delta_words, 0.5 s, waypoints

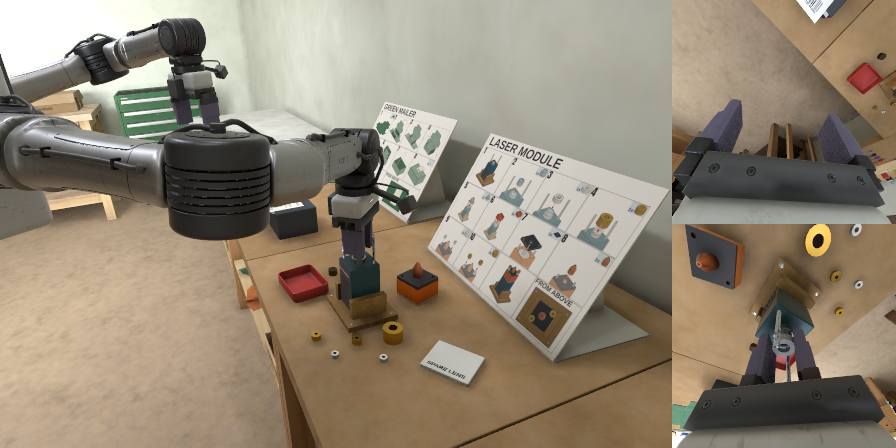R 19 354 707, 0 100 0, -41 0 -91, 25. L -324 165 999, 0 100 0, 77 0 -63, 94. Base. Camera 495, -2 40 91, 100 6 0

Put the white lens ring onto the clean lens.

R down 6 away 1 tipaway 0 close 8 L right 0 B500500500
